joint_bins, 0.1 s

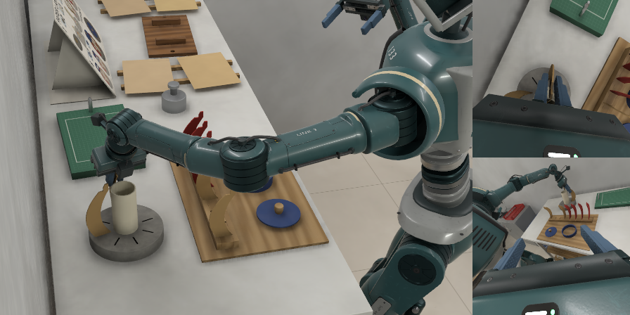R joints 19 35 22 129 -67 97 -14, 330 -193 347, 14 93 -34, 96 -21 -19, 110. L joints 80 57 -87 66 -83 59 -24, 606 406 131, 37 -21 -91, -50 -87 0, 14. Torso joints 466. Base. Camera -306 1463 1161, 40 -71 -57, -86 -51 3

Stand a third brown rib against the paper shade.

128 128 128 128 128 128 128 255 128 128 128 128 128 128 128 32 128 128 128 128
